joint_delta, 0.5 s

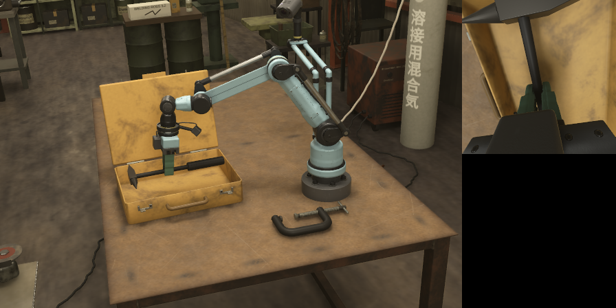R joints 4 35 111 2 84 -15, 497 -24 954, 10 2 -99, 20 -98 0, 13. Camera 410 1619 1752, -6 -91 -42, -99 10 -6

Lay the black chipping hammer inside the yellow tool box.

R500562607500501500487
